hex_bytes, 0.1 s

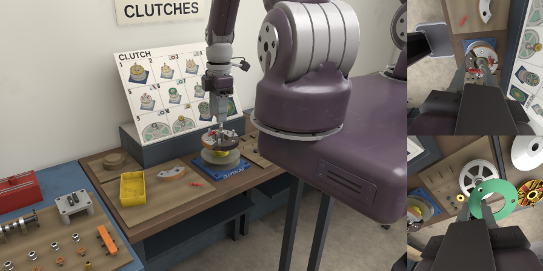R 279 378 989, 0 100 0, 93 0 38, 29. L 39 338 818, 0 100 0, -34 0 94, 42. Base. Camera 532, 0 44 90, 100 1 0

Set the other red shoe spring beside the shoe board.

800800800800800800FFF89B7B182D800800800A7B800800800
